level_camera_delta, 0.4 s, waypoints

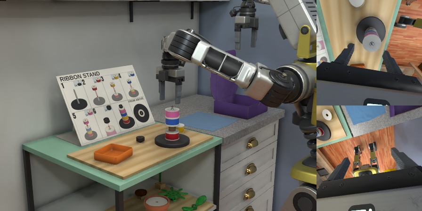R 367 167 1657, 0 100 0, 70 0 72, 110. L 44 352 1476, -1 100 -1, 67 0 -74, 76. Base. Camera 1412, 0 25 97, 100 0 0

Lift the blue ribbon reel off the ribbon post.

R500500500 L510500500501501499500
